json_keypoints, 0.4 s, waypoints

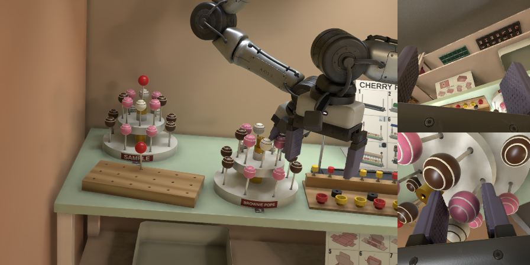R 55 -232 168, -12 -41 -91, 2 91 -41, 40. L 561 100 366, 0 0 -100, 0 -100 0, 94. Base. Camera 1417 456 724, -77 -54 -34, -60 80 8
{"right": {"points": [69.3, -183.3, 276.6, 54.4, -259.4, 180.2, 55.7, -204.9, 155.6]}, "left": {"points": [560.7, 100.3, 485.7, 560.7, 43.3, 365.7, 560.7, 157.3, 365.7]}, "base": [0.0, 0.0, 0.000]}

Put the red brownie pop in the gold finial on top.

{"right": {"points": [70.4, -179.9, 296.8, 56.5, -254.9, 199.4, 55.8, -200.0, 175.7]}}
